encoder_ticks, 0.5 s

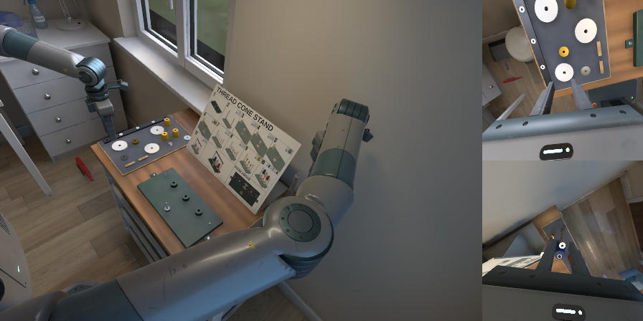R joints 95 20 -90 46 -88 94 -120, 803 -240 209, 0 0 -100, -57 -82 0, 32. L joints 101 77 -114 123 -96 77 -138, 452 437 81, 0 0 -100, -8 -100 0, 43. Torso joints 653. Base. Camera 269 -418 798, 52 46 -72, 75 -64 13
3127,2277,1025,2567,1048,3122,685,32,3199,2920,745,3447,959,2925,474,43,653,0,0,2048

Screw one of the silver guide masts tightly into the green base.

3097,2283,1020,2581,1038,3089,693,32,3199,2921,745,3447,959,2925,474,43,653,0,0,2048
